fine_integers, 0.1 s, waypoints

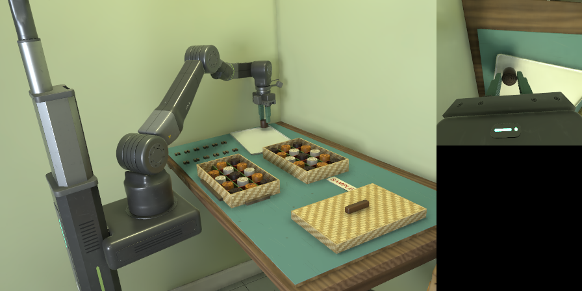R 737 259 67, -1 0 -100, -1 -100 0, 34. Base. Camera -274 -1042 554, 47 81 -34, 84 -53 -10
73694,25871,6650,-31413,104,88,3391,0,0,0

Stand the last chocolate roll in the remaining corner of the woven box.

73678,25905,10193,-31405,106,66,3366,11,15,-2
